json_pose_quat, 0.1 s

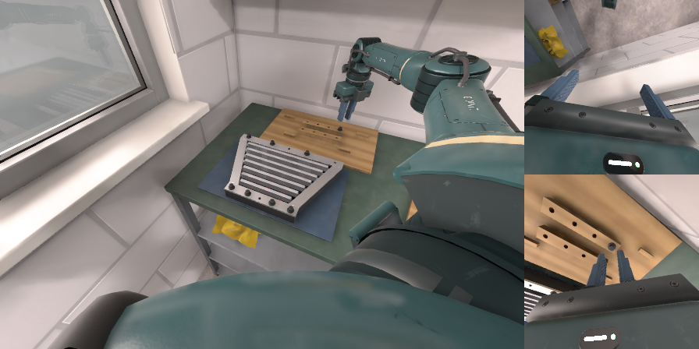R 454 -656 84, 0 0 -100, -27 -96 0, 20. L 398 213 312, 0 0 -100, 0 100 0, 110. Base. Head -35 47. Camera 94 -46 472, 56 -39 -73, -57 -82 0
{"right": {"position": [0.454, -0.656, 0.084], "rotation": [0.001, -0.991, 0.134, 0.000], "gripper": 0.020}, "left": {"position": [0.398, 0.213, 0.312], "rotation": [0.000, 0.000, 1.000, -0.001], "gripper": 0.110}, "base": [0.000, 0.000, 0.000], "head": [-0.612, 0.820]}

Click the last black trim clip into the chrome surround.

{"right": {"position": [0.455, -0.656, 0.063], "rotation": [0.000, -0.991, 0.134, 0.000]}, "left": {"position": [0.398, 0.213, 0.311]}}
